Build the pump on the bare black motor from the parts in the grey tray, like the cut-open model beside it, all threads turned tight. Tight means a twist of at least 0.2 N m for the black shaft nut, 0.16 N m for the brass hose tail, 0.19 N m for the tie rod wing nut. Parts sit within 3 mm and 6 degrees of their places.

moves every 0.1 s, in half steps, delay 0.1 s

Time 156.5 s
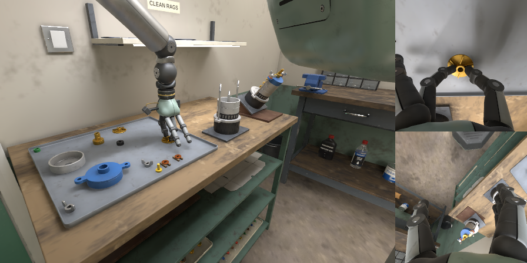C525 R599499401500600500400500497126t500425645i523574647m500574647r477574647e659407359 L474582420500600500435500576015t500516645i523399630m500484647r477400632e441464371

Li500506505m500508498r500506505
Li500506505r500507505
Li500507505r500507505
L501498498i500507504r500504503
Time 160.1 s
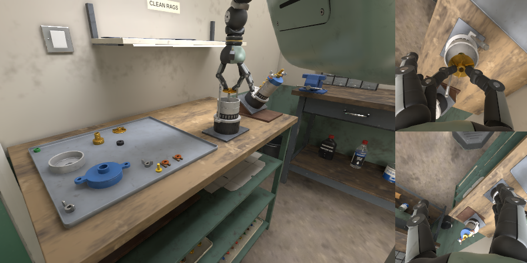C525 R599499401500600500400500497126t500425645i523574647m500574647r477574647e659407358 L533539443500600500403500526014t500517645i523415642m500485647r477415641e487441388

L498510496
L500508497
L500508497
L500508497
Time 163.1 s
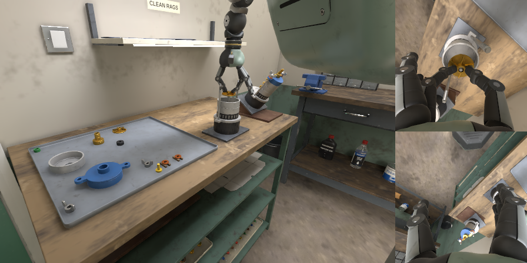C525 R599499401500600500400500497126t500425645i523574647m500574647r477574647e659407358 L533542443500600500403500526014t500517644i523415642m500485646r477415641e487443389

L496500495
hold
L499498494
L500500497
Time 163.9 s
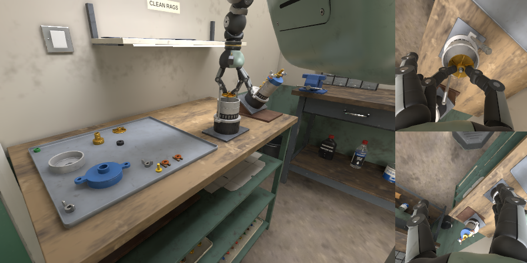C525 R599499401500600500400500497126t500425645i523574647m500574647r477574647e659407358 L532543443500600500403500526014t500517644i523415642m500485646r477415641e487443389

hold
L498516496
L498534496
L500538497
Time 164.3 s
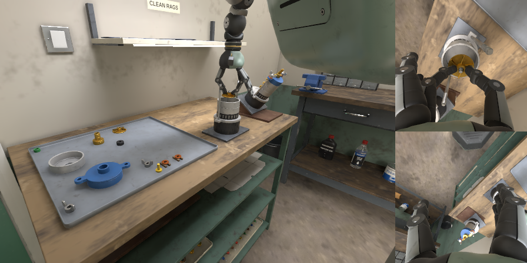C525 R599499401500600500400500497126t500425645i523574647m500574647r477574647e659407358 L532544443500600500403500526014t500517644i523415642m500485646r477415641e487444389

L500528497
L498514496500500500500
hold
hold
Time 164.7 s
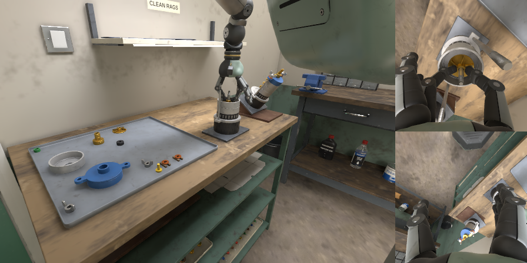C525 R599499401500600500400500497126t500425645i523574647m500574647r477574647e659407358 L533551443500600500403500526014t500517644i523415642m500485646r477415641e488448390

hold
L500500497500498500500t500497499m500506498
L500500497500494500500t500499500m500502500
L498500496500494500500t500501500m500499500
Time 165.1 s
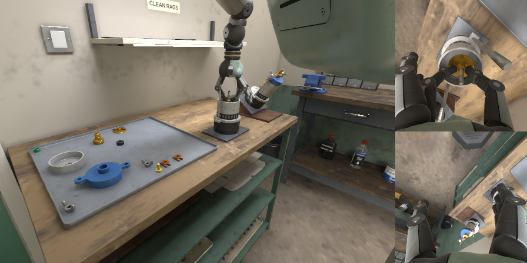C525 R599499401500600500400500497126t500425645i523574647m500574647r477574647e659407358 L533551443500600500403500525014t500517644i523415642m500485646r477415641e488448390

L498498496500496500500
Lt500501500m500499500
L500498497500502500500t500501500m500499500
L500494497500506500500t500504500m500497500
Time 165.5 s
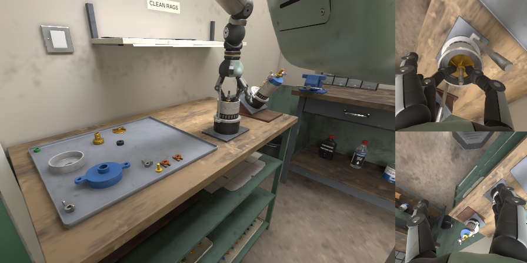C525 R599499401500600500400500497126t500425645i523574647m500574647r477574647e659407358 L533551442500600500403500522017t500518645i523415642m500484647r477415641e488449390

L498488496500506500500t500506500i500494496m500494500r500494497
L497474498i500488492r500488493
L498458499i500487491m500497500r500486491
L498430499i500488491r500489492
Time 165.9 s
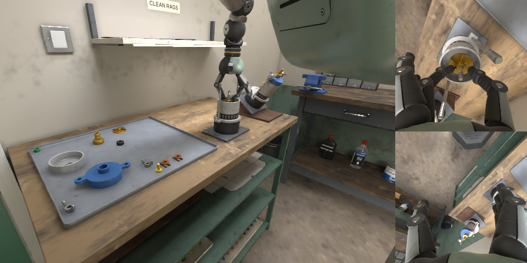C525 R599499401500600500400500497126t500425645i523574647m500574647r477574647e659407358 L532547443499600500403500525027t500523645i523408638m500479647r477408637e488447390

L495406497r500493494e498444486
L466410489i500495496r500496496
L433432480500498500500
L403462474500496500500r500498498
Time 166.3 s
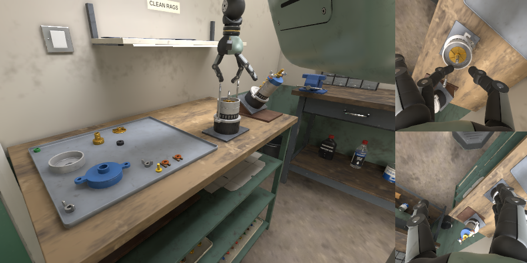C525 R600499401500600500400500497126t500425645i523574647m500574647r477574647e659407358 L528530441499600500403499525028t500524645i523398630m500478647r477399630e484436387

L385488469499494502500
L380504465e414494466
L383510462499496502500e414496459
L392518456499494502500i500500499
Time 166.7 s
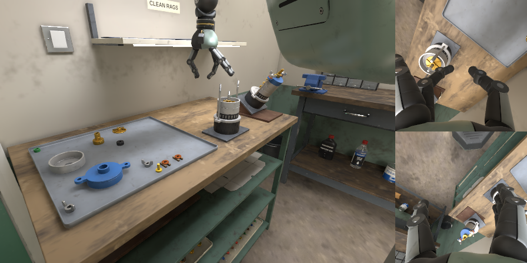C525 R599499401500600500400500497126t500425645i523574647m500574647r477574647e659407359 L503527435499600500403499522028t500524645i523398630m500478647r477398629e464432380

L396528449499494502500
L401538446500494503500i500499499
L404546442500492503500
L406548442499492502500e435524450
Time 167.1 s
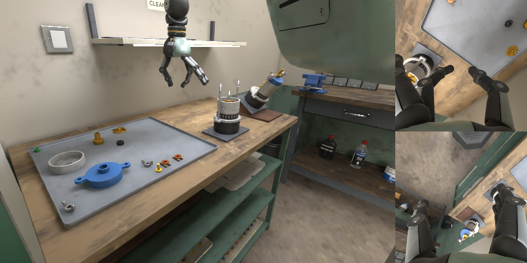C525 R599499401500600500400500497126t500425645i523574647m500574647r477574647e659407358 L481535425498600500402498517028t500524645i523397629m500478647r477398629e445435369

L405550441499494502500e441526449
L408546443502494501500e440536443
L409548441502494501500e440548439
L406548442499494502500e448548439
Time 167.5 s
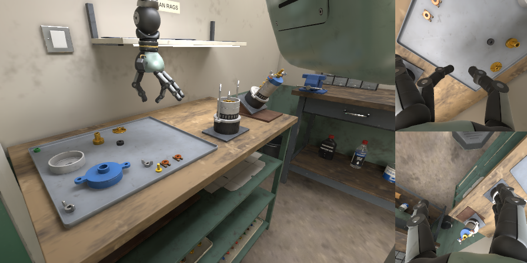C525 R599499401500600500400500497126t500425645i523574647m500574647r477574647e659407358 L459546413497600500401497512028t500524645i523397629m500478647r477398629e430442356

L405546444499492502500e453550435
L405544448500492503500e458548434
L402542451500494503500e466544437
L395536458500494503500e476536447
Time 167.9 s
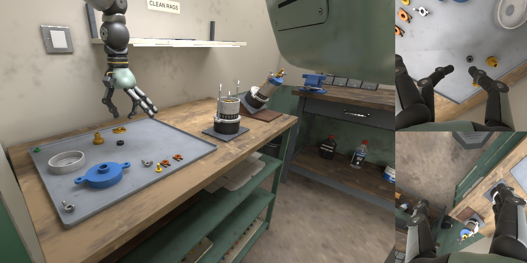C525 R599498401500600500400500497126t500425645i523574647m500574647r477574647e659407359 L438556401496600499400496507028t500524645i523397629m500478647r477398629e418453341

L392532466500492503500e482532456
L388526475500492503500e487524466
L387520484500494503500
L386516489500494503500
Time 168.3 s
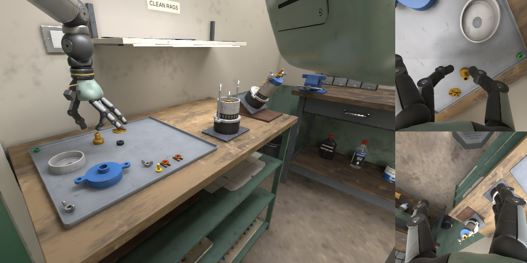C525 R599499401500600500400500497126t500425645i523574647m500574647r477574647e659407359 L413563395495600499400495501028t500524645i523397629m500478647r477398629e413460330

L384510495500494503500
L382510498500494503500
L386510499500494503500
L392516498502494504500
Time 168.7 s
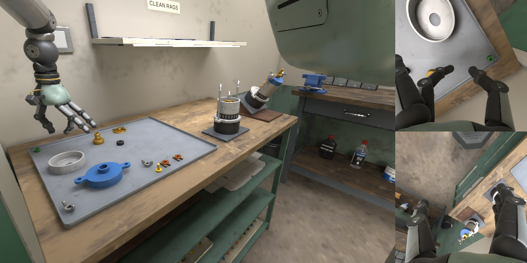C525 R599499401500600500400500497126t500425645i523574647m500574647r477574647e659407358 L387567395494600499400494497028t500524645i523397629m500478647r477398629e414462332

L406520498502494504500e523536558
L439532496e524546553
L473542496e519542540
L492528497
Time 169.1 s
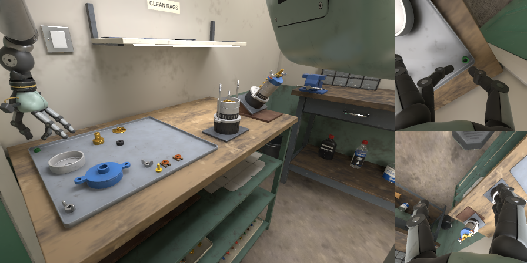C525 R599499401500600500400500497126t500425645i523574647m500574647r477574647e659407359 L370574394494600499400494494028t500524645i523397629m500478647r477398629e419468343

hold
hold
hold
L503496500500498500500
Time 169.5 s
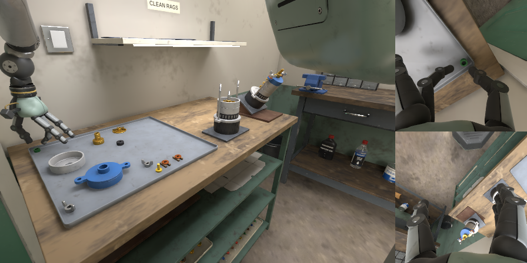C525 R599498401500600500400500497126t500425645i523574647m500574647r477574647e659407358 L369576394493600499400493494028t500524645i523397629m500478647r477398629e420471344

hold
L506504499
L512518496
L513524495
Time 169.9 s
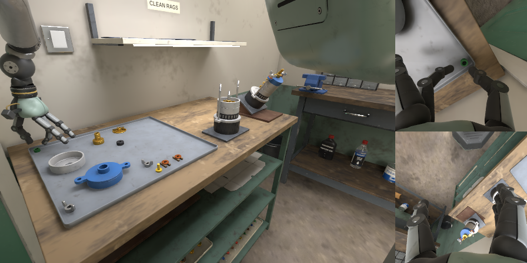C525 R599499401500600500400500497126t500425645i523574647m500574647r477574647e659407359 L369577395493600499400493493028t500524645i523397629m500478647r477398629e420472345

L508522496
L504514498
hold
hold
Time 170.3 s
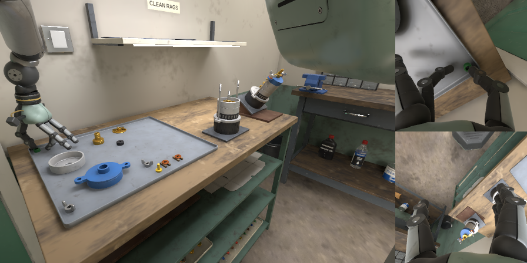C525 R599499401500600500400500497126t500425645i523574647m500574647r477574647e659407359 L370582394493600499401493493028t500523644i523397629m500478647r477398629e421474345

hold
L509498497t500500501
L516498499
L523498499
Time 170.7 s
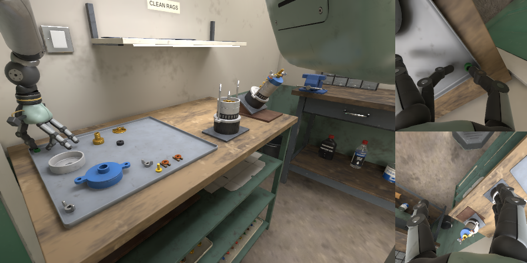C525 R599499401500600500400500497126t500425645i523574647m500574647r477574647e659407359 L371581394493600499401493493029t500525645i523397629m500478647r477398629e420474345

L530500499
L530500499
L530500499t500498500
L532500500
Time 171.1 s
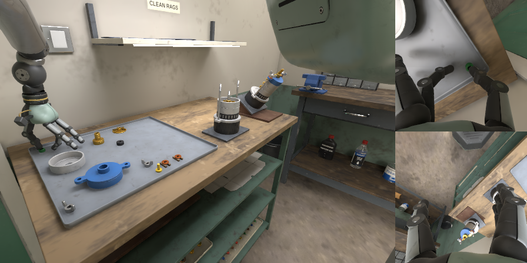C525 R599499401500600500400500497126t500425645i523574647m500574647r477574647e659407359 L376581395492600499401492493029t500525646i523397629m500478647r477398629e418472342

L532500500
L522500500t500497499
hold
Lt500497499
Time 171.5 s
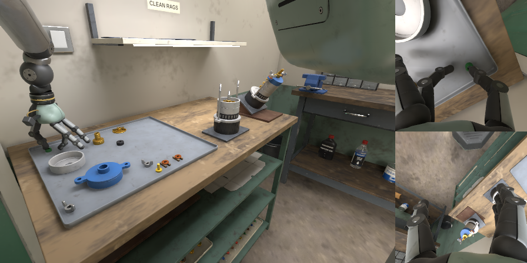C525 R599499401500600500400500497126t500425645i523574647m500574647r477574647e659407359 L381581395492600499401492493028t500524645i523397629m500478647r477398629e417471339

hold
hold
hold
hold
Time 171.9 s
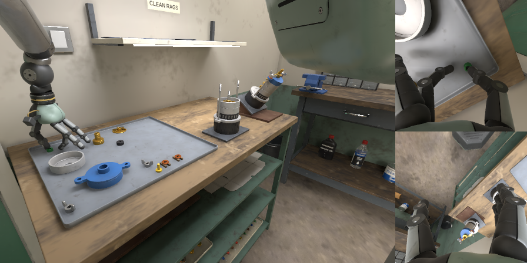C525 R599499401500600500400500497126t500425645i523574647m500574647r477574647e659407359 L381581395493600499401493493026t500522644i523397629m500478647r477398629e417471339

Lt500501500
L502496497
L503494495t500501501
L498494496501500498500t500501501
L492496497501498496500
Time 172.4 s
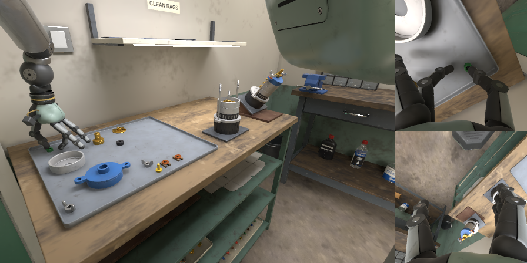C525 R599499401500600500400500497126t500425645i523574647m500574647r477574647e659407359 L381581395493600499400493493027t500523645i523397629m500478647r477398629e417471339

L485498497500498493500
L481498496501498491500
L484498499501498491500
L494498498501498496500
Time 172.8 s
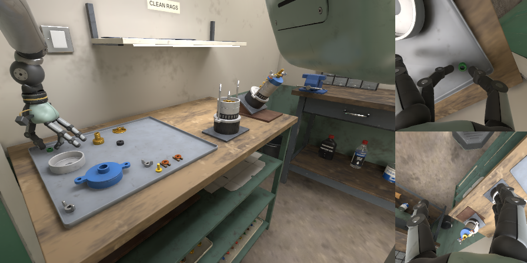C525 R599499401500600500400500497126t500425645i523574647m500574647r477574647e659407359 L377581395499600500400499491028t500523645i523397629m500478647r477398629e419472342

hold
hold
hold
hold
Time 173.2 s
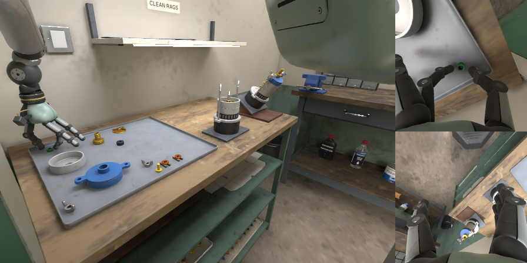C525 R599499401500600500400500497126t500425645i523574647m500574647r477574647e659407359 L377581395500600500400500491028t500523645i523397629m500478647r477398629e420474344

hold
L506496499
hold
hold
hold
